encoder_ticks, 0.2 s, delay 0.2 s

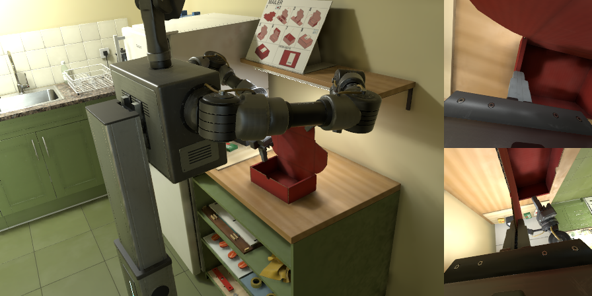R joints 81 22 -81 76 -60 16 55, 605 -25 261, -2 67 -74, -100 -2 0, 2. L joints 85 20 -115 98 -61 -20 -13, 526 156 87, 21 0 -98, 1 -100 0, 0. Torso joints 896. Base. Camera -369 -974 843, 47 77 -43, 83 -55 -8
2970,2298,1129,2914,1366,2234,2673,2,3012,2271,734,3162,1354,1818,1904,0,896,0,0,2048

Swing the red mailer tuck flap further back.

2924,2374,1134,3120,1483,2022,2638,0,3007,2271,732,3156,1359,1817,1898,0,897,0,0,2048
